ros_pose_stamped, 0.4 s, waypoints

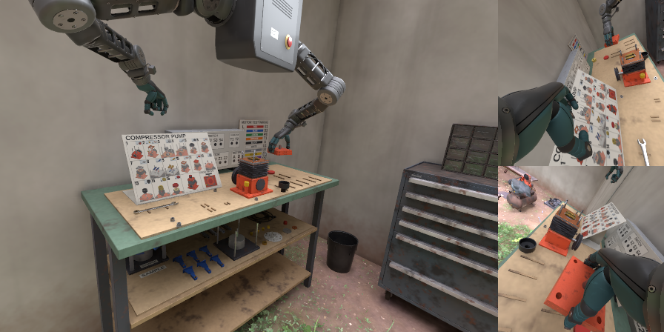R 100 -507 182, -2 -1 -100, 48 87 -2, 96, tips 14 -9 123, 21 107 123, 4 107 125, -12 107 121. L 341 160 361, -1 0 -100, -26 97 0, 30, tips 15 -16 107, 16 -78 108, 6 -44 74, -10 -40 66. Base. Camera -484 791 425, 51 -83 -24, -84 -53 6
right_pose: {position: {x: 0.0995, y: -0.5074, z: 0.1820}, orientation: {x: -0.250, y: -0.968, z: 0.007, w: 0.007}}
right_gripper: {position: 0.0960}
right_thumb: {thumb_x: 0.0138, thumb_y: -0.0085, thumb_z: 0.1234}
right_index: {index_x: 0.0215, index_y: 0.1068, index_z: 0.1226}
right_middle: {middle_x: 0.0044, middle_y: 0.1066, middle_z: 0.1250}
right_ring: {ring_x: -0.0125, ring_y: 0.1068, ring_z: 0.1215}
left_pose: {position: {x: 0.3409, y: 0.1597, z: 0.3614}, orientation: {x: 0.131, y: -0.991, z: 0.000, w: 0.003}}
left_gripper: {position: 0.0297}
left_thumb: {thumb_x: 0.0154, thumb_y: -0.0163, thumb_z: 0.1069}
left_index: {index_x: 0.0161, index_y: -0.0782, index_z: 0.1077}
left_middle: {middle_x: 0.0062, middle_y: -0.0438, middle_z: 0.0740}
left_ring: {ring_x: -0.0102, ring_y: -0.0400, ring_z: 0.0657}
base: {forward: 0.0000, left: 0.0000, turn_left: 0.000}

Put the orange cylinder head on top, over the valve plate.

right_pose: {position: {x: 0.1009, y: -0.4358, z: 0.2237}, orientation: {x: -0.031, y: -1.000, z: 0.006, w: 0.003}}
right_gripper: {position: 0.0840}
right_thumb: {thumb_x: 0.0156, thumb_y: 0.0525, thumb_z: 0.1173}
right_index: {index_x: 0.0207, index_y: 0.0732, index_z: 0.1266}
right_middle: {middle_x: 0.0046, middle_y: 0.0843, middle_z: 0.1259}
right_ring: {ring_x: -0.0123, ring_y: 0.0938, ring_z: 0.1242}
left_pose: {position: {x: 0.3409, y: 0.1598, z: 0.3615}, orientation: {x: 0.131, y: -0.991, z: 0.000, w: 0.003}}
left_gripper: {position: 0.0301}
left_thumb: {thumb_x: 0.0150, thumb_y: -0.0162, thumb_z: 0.1069}
left_index: {index_x: 0.0162, index_y: -0.0776, index_z: 0.1076}
left_middle: {middle_x: 0.0062, middle_y: -0.0440, middle_z: 0.0739}
left_ring: {ring_x: -0.0102, ring_y: -0.0404, ring_z: 0.0651}
base: {forward: 0.0000, left: -0.0001, turn_left: 0.000}
